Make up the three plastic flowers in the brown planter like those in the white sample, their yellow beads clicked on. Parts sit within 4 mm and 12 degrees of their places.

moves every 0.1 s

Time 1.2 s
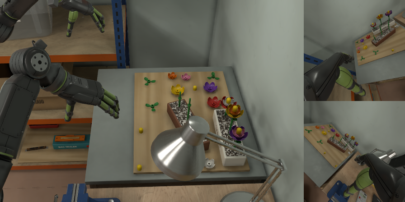C545 R461660399499600499596501528096t515488623i521606624m504606625r487607622l472604602e417646328 L441667507500600499404500473096t515512623i521394624m504394625r487393622l472396602e362667513

R499499499 L499499499
B501501497
B502504490
B505508480
B507512469
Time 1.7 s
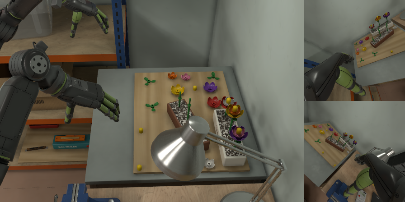C545 R462660396499600499597501524096t515488623i521606624m504606625r487607622l472604602e415646327 L446667504500600499403500477096t515512623i521394624m504394625r487393622l472396602e366668514

B510515460
B512518451
B515521443
B517524436
B518526431
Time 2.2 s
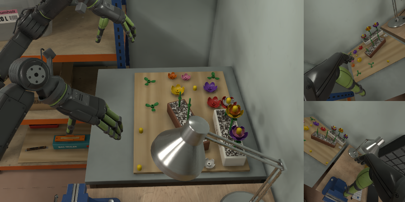C545 R465660384499600499600501503096t515488623i521606624m504606625r487607622l472604602e406646326 L472667493500600499400500497096t515512623i521394624m504394625r487393622l472396602e393668518

B519527425
B520528422
B521529420
L499498498 B521529419
B521529421
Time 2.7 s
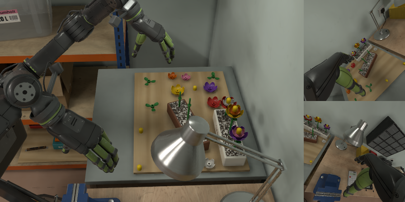C545 R465660365499600500596501474096t515488623i521606624m504606625r487607622l472604602e391646326 L503667467500600499404500526096t515512623i521394624m504394625r487393622l472396602e435667514

R498499498 B520528422
B519527425
B518526430
B517524435
B515521441
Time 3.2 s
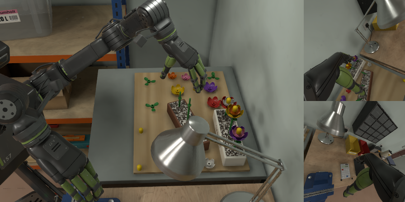C545 R459660348499600500586501449096t515488623i521606624m504606625r487607622l472604602e377646331 L523667437499600499414500551096t515512623i521394624m504394625r487393622l472396602e471667500

B513518450
B510516458
B508512468
B506509476
B503505487
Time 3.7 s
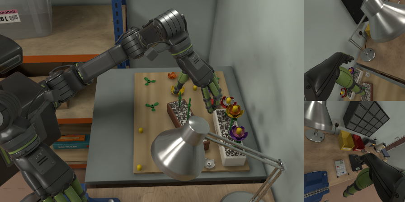C545 R455660341499600500579501438096t515488623i521606624m504606625r487607622l472604602e371646334 L530667420499600500421500562096t515512623i521394624m504394625r487393622l472396602e488667488

hold
hold
hold
hold
hold
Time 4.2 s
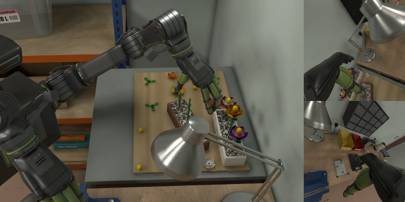C545 R455660341499600500579501438096t515488623i521606624m504606625r487607622l472604602e370646335 L530667420500600499421500562096t515512623i521394624m504394625r487393622l472396602e489667488

hold
L498499500
Re498497497 Le501498503
Re497493495 Le502496505
R498500500e496491493 Le503494507
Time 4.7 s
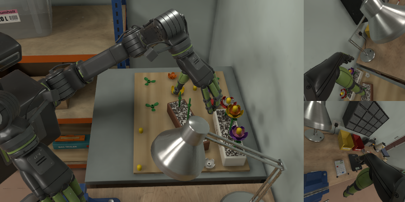C545 R455660341499600500579501438096t515488623i521606624m504606625r487607622l472604602e370645334 L530667420500600499421500562096t515512623i521394624m504394625r487393622l472396602e489666489

Re497490492 Le503494508
Re497488492 Le503492509
Re497487492 Le503492509
Re497488493 Le502492508
R498499500e498489494 Le502492507
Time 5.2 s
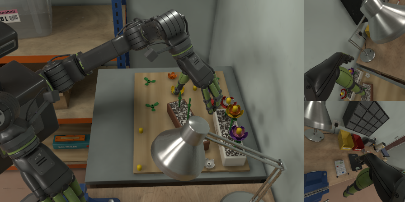C545 R455660341499600500579501438096t515488623i521606624m504606625r487607622l472604602e368638330 L530667420500600500421500562096t515512623i521394624m504394625r487393622l472396602e491662493

Re498490494 Le502493506
Re499491496 Le501493505
R499498500e500494497 L498498500e501495503
Re500497499 Le500498501
hold
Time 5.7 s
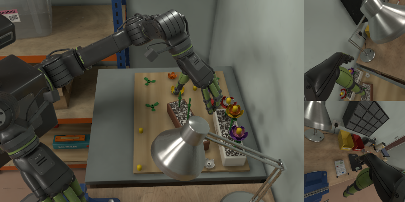C545 R455660341499600500579501438096t515488623i521606624m504606625r487607622l472604602e367634328 L530667420499600500421500562096t515512623i521394624m504394625r487393622l472396602e491659496

R498499500
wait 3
Lm500502500
Li498500500m500519499r500511501l500502501
Li496500500m500544485r500542494l502524507
Li495500500m501554462r502563467l506554496
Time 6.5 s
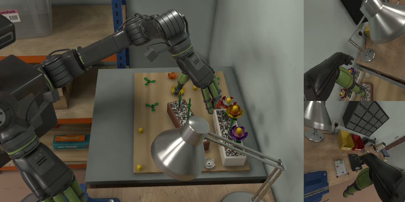C545 R455660341499600500579501438096t515488623i521606624m504606625r487607622l472604602e367634328 L530667420499600500421500562090t515512623i519395624m504418622r487412622l472404606e491659496

Lm502539457r503549448l507560468
Li498500500m502516471r502521458l505536455
Lm501503488l501510466
Lm500501494l500499485
Lt500499500i500501500m500500495r500499495
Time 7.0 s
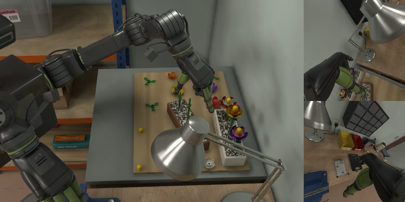C545 R455660341499600500579501438096t515488623i521606624m504606625r487607622l472604602e367634328 L530667420499600500421500562072t515512623i515395624m506456577r490461570l478462562e491659496

L500499504t500494502i500506502l501499497
L502500510t500477504i500522504m500500497r500500498
L506502521500498500500t500481504i500518504r500500499l501500498
L509504532500497500500t500497500i500502500m500500501l500500499
L512506541500497500500t500507499m500500501
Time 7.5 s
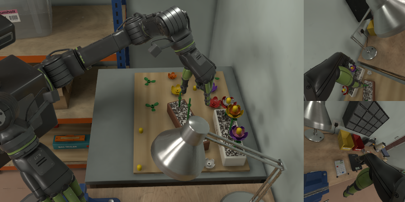C545 R455660341499600500579501438096t515488623i521606624m504606625r487607622l472604602e367634328 L533668428499600500420500560045t515494627i515412628m506456573r490460566l479461559e490662501

L515507547500496500500t500492500i500509500m500500499r500500498l500500499
L516507550500495500500t500502500i500499500m501500500r500499500l500500501
L516508550500494499500t501480500i501520500m500500498r500500499l500500499
L515509549501494499500t500508498i500492498m500500501r500500501l500500501e488511525
L515509548501494500500t500509497
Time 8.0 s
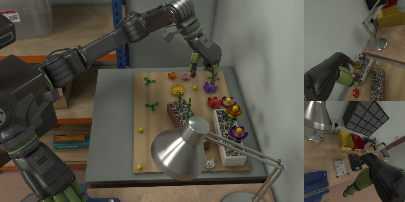C545 R455660341499600500579501438096t515488623i521606624m504606625r487607622l472604602e367634328 L542673454500600499415500552035t516488627i516420628m506456573r490460565l478461559e485670516

L515510549500493500500t499512498i499489498
L515511549500493500500t500501499i500499499
L515511549501493500500i500502499
L515512548501493500500i500503496
L515513548500493499500t500497497i500505493
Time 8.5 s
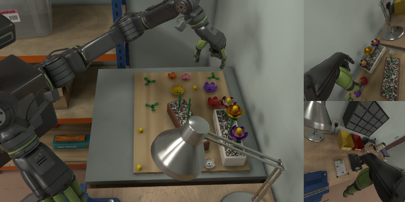C545 R455660341499600500579501438096t515488623i521606624m504606625r487607622l472604602e367635328 L550679478499600499409500542049t515497625i515410625m506456574r490460566l478461559e479676525

L514513548500493499500t500497496i500504492
L514514547501492500500t500495492i500504492
L514516547501492500500t500496493i500504493
L514517547501493499500t499495491i500505493
L514518546500493499500t500495492i501504494
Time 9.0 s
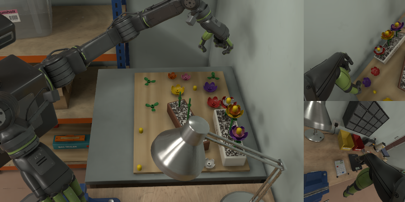C545 R455660341499600500579501438096t515488623i521606624m504606625r487607622l472604602e367635328 L559689507500600500404500528036t515490615i515420611m506456574r490460566l478461559e475680530

L514521545500493500500t501495492i501504496
L513523543501494500500t501495495i501504499
L513526542501494499500i500504500
L512530540500494499500t500495499i500504500
L510534536500495500500t500495500i500504500
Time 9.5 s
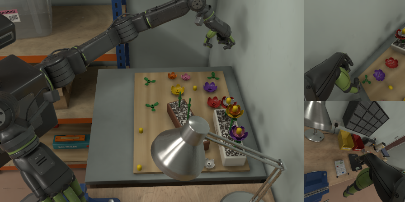C545 R455660341499600500579501438096t515488623i521606624m504606625r487607622l472604602e367635328 L567704530500600499401500517026t516482607i516426608m506456574r490460566l478461559e474682531

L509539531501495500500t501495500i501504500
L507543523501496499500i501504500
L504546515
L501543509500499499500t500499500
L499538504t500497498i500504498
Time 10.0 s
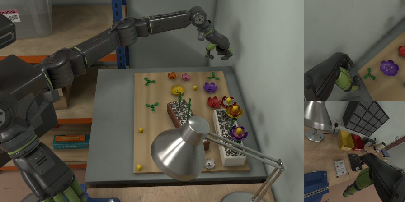C545 R455660341499600500579501438096t515488623i521606624m504606625r487607622l472604602e367635328 L571727542500600500401500511018t517477607i517432608m506456574r490460566l478461559e474685531

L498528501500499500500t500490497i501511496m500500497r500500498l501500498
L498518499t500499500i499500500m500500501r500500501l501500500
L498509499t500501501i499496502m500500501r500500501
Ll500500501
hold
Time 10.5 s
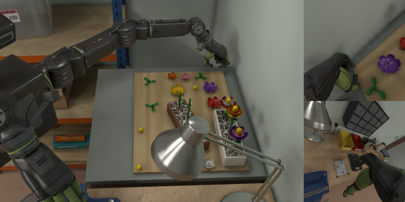C545 R455660341499600500579501438096t515488623i521606624m504606625r487607622l472604602e367635328 L571737542500600500400500510014t517474606i517433608m506456574r490460566l479461559e473686532

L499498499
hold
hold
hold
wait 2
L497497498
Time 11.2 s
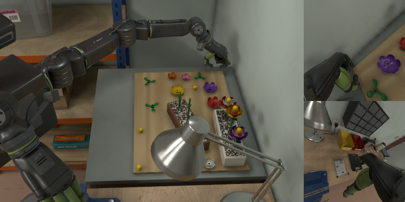C545 R455660341499600500579501438096t515488623i521606624m504606625r487607622l472604602e367635328 L571737542500600500400500510015t517474606i517432608m506456574r490460566l479461560e474686532

hold
hold
hold
L498494500
L498489500500499499500
L496488499500494499500
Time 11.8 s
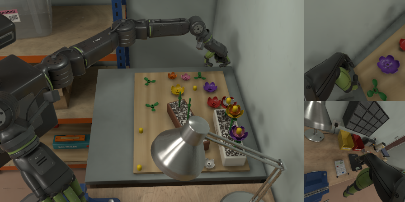C545 R455660341499600500579501438096t515488623i521606624m504606625r487607622l472604602e367635328 L571735541500600500400500509015t517474606i517432608m506456574r490460566l479461560e473686533

L494490498500490500500
L493492498500486500500
L492494498500483500500
L491496497500482500500
L492496497500481500500
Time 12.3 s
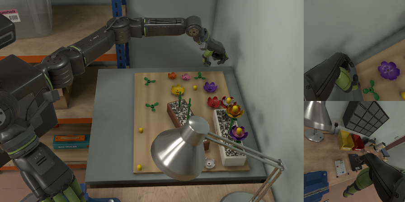C545 R455660341499600500579501438096t515488623i521606624m504606625r487607622l472604602e367635328 L567732541500600500401500483015t517474606i517432608m506456574r490460566l479461560e468686537

L492496497500481499500
L493497498500482499500
L493497498500482499500
L493497497500481500500
L493498498500481500500
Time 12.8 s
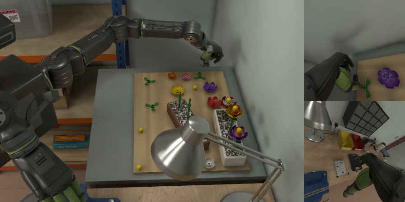C545 R455660341499600500579501438096t515488623i521606624m504606625r487607622l472604602e367635328 L564731540501600500413501450015t517474606i517432608m506456574r490460566l479461560e466685538

L493498498499481500500
L493498498500481500500
L493498498500482500500
L493498497500482500500
L493499497500481500500
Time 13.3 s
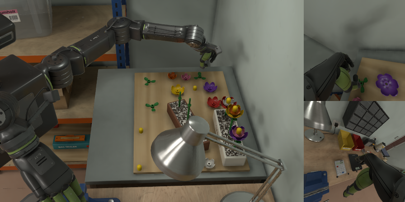C545 R455660341499600500579501438096t515488623i521606624m504606625r487607622l472604602e367635328 L561731539500600500435500424015t517474606i517432608m506456574r490460566l479461560e469685536

L493499498500481500500
L493498498500482500500
L493498498500482500500
L493499498500482500500
L493499498500481500500
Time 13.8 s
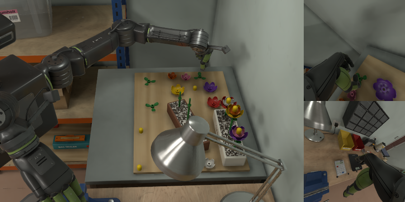C545 R455660341499600500579501438096t515488623i521606624m504606625r487607622l472604602e367635328 L558731538500600500465500406015t517474606i517432608m506456574r490460566l479461560e474686531

L493499498500481500500
L493499498500482500500
L493499498500482499500
L492499498500481499500
L492500498500481500500
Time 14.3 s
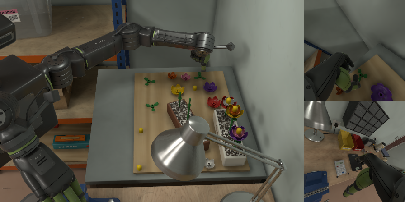C545 R455660341499600500579501438096t515488623i521606624m504606625r487607622l472604602e367635328 L555731537501600500500500400015t517474606i517432608m506456574r490460566l479461560e479686526

L492500498500482500500
L492500498500482500500
Re501499501 L491501498500482500500e509498489
L491502498500482500500
L492503498500484500500
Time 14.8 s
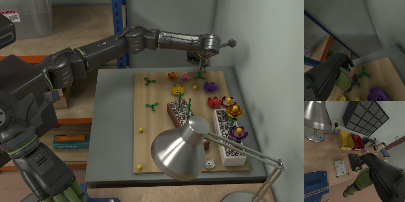C545 R455660341499600500579501438096t515488623i521606624m504606625r487607622l472604602e367634328 L551732536501600500534500406015t517474606i517432608m506456574r490460566l479461560e483686521

L493506498500488500500
L495508498500493500500
L497509500500497500500
L498506500
hold
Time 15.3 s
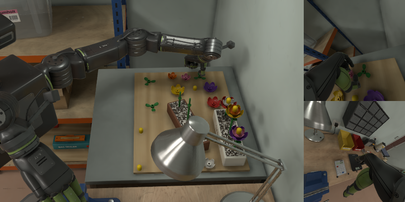C545 R455660341499600500579501438096t515488623i521606624m504606625r487607622l472604602e367634328 L549737535501600500545500411015t517474606i517432608m506456574r490460566l479461560e484687519

hold
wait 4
L499498501
hold
hold
hold
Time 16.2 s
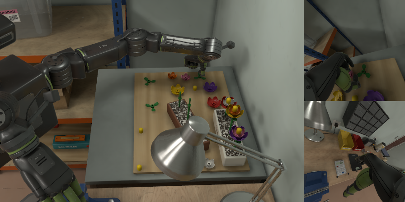C545 R455660341499600500579501438096t515488623i521606624m504606625r487607622l472604602e367634328 L549737535501600500545500411015t517474606i517432608m506456574r490460566l479461560e484687519

L498503500
L496508500
L495514500500500501500
L495517500
L497515500
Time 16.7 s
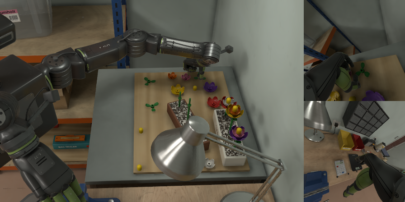C545 R455660341499600500579501438096t515488623i521606624m504606625r487607622l472604602e367634328 L548743535500600500545500411015t517474606i517432608m506456574r490460566l479461560e484689520

L498510500
hold
hold
hold
L498499500
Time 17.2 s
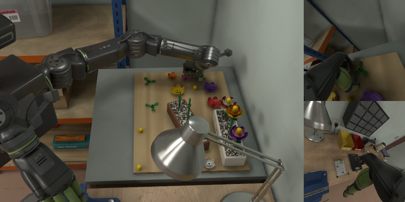C545 R455660341499600500579501438096t515488623i521606624m504606625r487607622l472604602e367634328 L548746535500600500545500411015t517474606i517432608m506456574r490460566l479461560e484690520

L499500500
L499501500
L499503500
L499504500
L498504500
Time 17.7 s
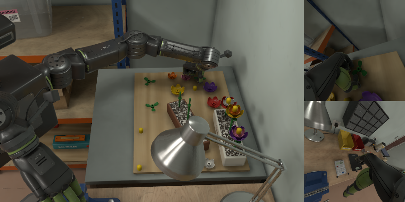C545 R455660341499600500579501438096t515488623i521606624m504606625r487607622l472604602e367634328 L548747535500600500545500411015t517474606i517432607m506456574r490460566l479461560e484690519

L499498500
hold
hold
L498499499
hold
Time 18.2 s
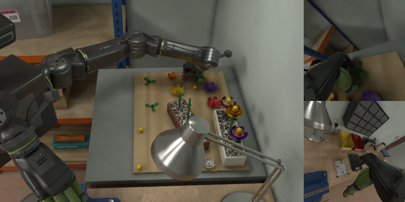C545 R455660341499600500579501438096t515488623i521606624m504606625r487607622l472604602e367634328 L548747535500600500545500411015t517474606i517432608m506456574r490460566l479461560e484690519

hold
Lt501495500i501505500
hold
Lt500496500i500505500
Lt500498500i500505500
Li501505500
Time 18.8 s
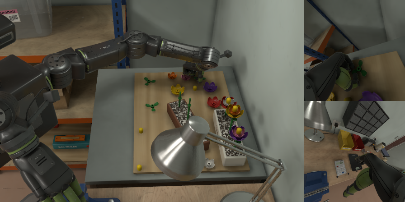C545 R455660341499600500579501438096t515488623i521606624m504606625r487607622l472604602e367634328 L548747535500600500545500411007t518469606i518438608m506456574r490460566l479461560e484690519

Lt500498500i501505500
Lt500497500i501505500
Lt500496500i500505500
Lt500501500i500501500
Lt500498498i500502498m500500499r500500498l500500499
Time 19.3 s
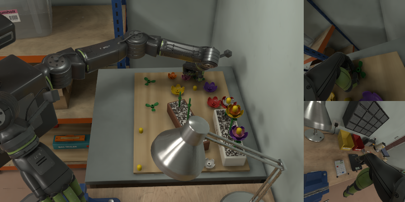C545 R455660341499600500579501438096t515488623i521606624m504606625r487607622l472604602e367634328 L548747535500600500545500411002t517467607i518443608m506456574r490460566l479461560e484690519

Li501503498m500500497r500500497l501500497
Lt501496498i501504498r500500497
Lm500500497r500500497l501500497
Lt500497498m500500497r500500497
Lm500500497r500500497l500500498
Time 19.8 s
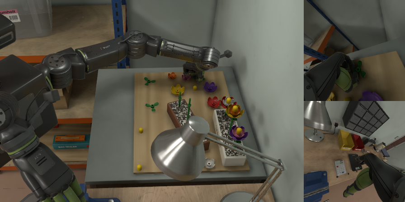C545 R455660341499600500579501438096t515488623i521606624m504606625r487607622l472604602e367634328 L548747535500600500545500411002t518466606i519443608m506456570r490460562l479461556e484690519

R498499501 Lt499497499m500500497l500499498
R497501505500501500500 L498493500m500500497r500499498
R495503512500503500500 L499486500l500499499
R493505522500506499500 L501475498500501499500t500497498m500499499l500499499
R492508531500508499500 L505466494500504499500r499499499
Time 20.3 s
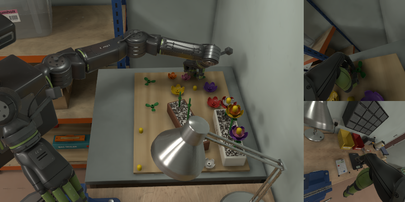C545 R454661346499600500576500435096t515488623i521606624m504606625r487607622l472604602e367633329 L549742535500600500544500410002t517466607i519443608m506456566r490459559l479459553e484689520

R490511538500511500500 L513462486500510500500
R490513540500513500500 L520464478500515501500t500496498m500500499r500499499
R492514534501511499500 L522470474501517500500
R493515525501508500500 L521476474501518500500m500501500r500499500
R495512513 L518480476500518500500m500500501r500500501l500500501
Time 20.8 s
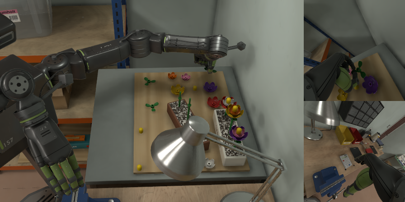C545 R450668363500600500563500422096t515488623i521606624m504606625r487607622l472604602e372627337 L558727526500600500523500403002t518466607i519443608m506456565r490458558l478459553e489685513

R497509505500502500500e503497505 L516482477500518500500
R498505502 L515484477500518499500t500497498
R498500501 L514485478500518499500r500500499l500500499
L513486478500518500500m500500499
L511487477500518500500
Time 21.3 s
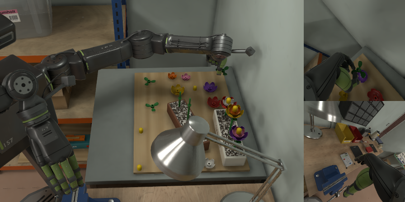C545 R449671366500600500560500420096t515488623i521606624m504606625r487607622l472604602e372627338 L568717513500600500486500401002t518466607i519443608m506456566r490458558l478459553e491682508

L510487477500518500500
L509487478500517500500e501492496
L508488478500517500500e500493497
L507488478500518500500
L506489478500518500500
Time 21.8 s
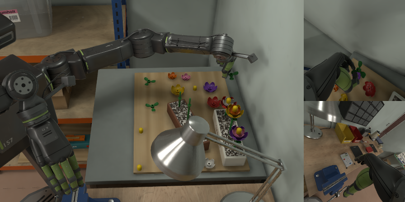C545 R449671366500600500560500420096t515488623i521606624m504606625r487607622l472604602e372626338 L573712501499600501454500411002t518466607i519443608m506456565r490458558l478459553e492680506

L505488477500518499500
L504489477500518499500
L503489477499518500500
L502488476499518500500
L501488476500518500500
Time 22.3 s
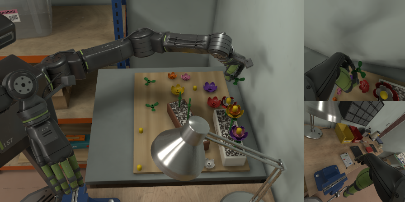C545 R449671366500600500560500420096t515488623i521606624m504606625r487607622l472604602e372626338 L576707490500600500429500429002t518466607i519443608m506456565r490458558l478459553e492679505

L500489477500518500500
L499490476500518500500
L497490476500518500500
L496489476500518500500
L496489476499518500500
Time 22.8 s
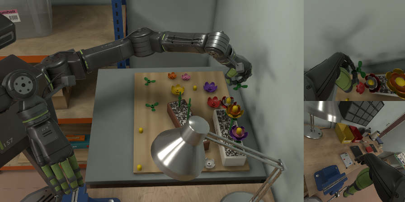C545 R449671366500600500561500420096t515488623i521606624m504606625r487607622l472604602e372626338 L576701475500600501408500460002t518466607i519443608m506456565r490458558l478459553e492678504

L495489474499518500500
L493489474500518500500e500496498
L492489473500518500500e500494498
L490489472500518500500
L489489471500518500500
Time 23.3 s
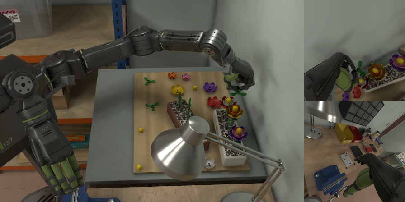C545 R449671366500600500561500420096t515488623i521606624m504606625r487607622l472604602e373626338 L573696461500600500400500493002t518466607i519443608m506456565r490458558l478459553e493676503

L487490471500518500500
L485489469499518500500
L482488467499518500500
L480488466500517500500
L480489468500514500500
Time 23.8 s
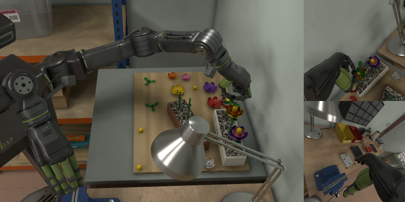C545 R449671366500600500560500420096t515488623i521606624m504606625r487607622l472604602e373626338 L565691444501600500403501526002t518466607i519443608m506456565r490458558l478459553e494675500

L482490473500511500500
L486492480500508500500
L490495488500505501500
L494497495
hold
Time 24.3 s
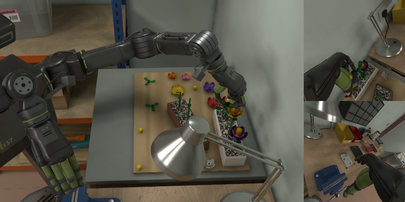C545 R449671366500600500561500420096t515488623i521606624m504606625r487607622l472604602e373626338 L560688435500600500408500538002t518466607i519443608m506456565r490458558l478459553e495674497

hold
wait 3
R497499499
hold
R497498500
hold
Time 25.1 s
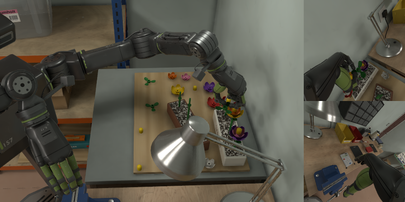C545 R449671365500600500560500420096t515488623i521606624m504606625r487607622l472604602e372626338 L560688435500600500408500538002t518466607i519443608m506456565r490458558l478459553e495674497

hold
Lt501496498i500503499 B500500501
B501498509
B503495522
B504492537
